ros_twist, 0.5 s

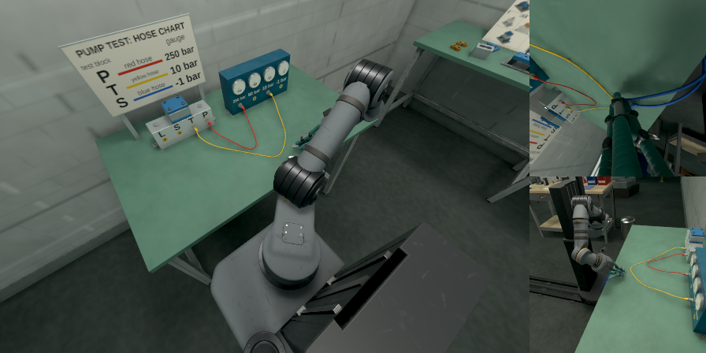R 395 -380 843, 50 47 -73, -52 -51 -68, 15. Base. Camera -4 125 1518, 44 -34 -83, -61 -79 0

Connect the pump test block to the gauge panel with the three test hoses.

twist: {linear: {x: -0.002, y: -0.001, z: 0.012}, angular: {x: 0.00, y: 0.00, z: 0.00}}
gripper: {position: 0.000}
cmd_vel: {linear: {x: 0.000, y: 0.000}, angular: {z: 0.000}}
